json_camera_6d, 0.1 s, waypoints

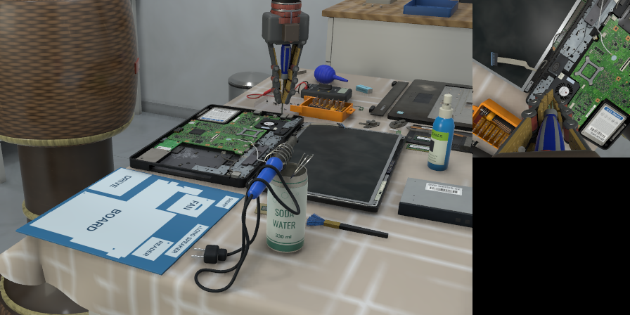R 103 -140 1304, -1 92 39, -97 8 -22, 11. Base. Camera 457, 1 -92 -39
{"arm": {"position": [0.103, -0.140, 1.304], "rotation": [0.232, 0.379, -0.896, -0.973, 0.082, -0.217], "gripper": 0.011}, "base": [0.000, 0.000, 0.000]}

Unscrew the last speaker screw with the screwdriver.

{"arm": {"position": [0.105, -0.129, 1.272], "rotation": [-0.403, 0.354, -0.844, -0.915, -0.166, 0.367], "gripper": 0.002}, "base": [0.000, 0.000, 0.000]}
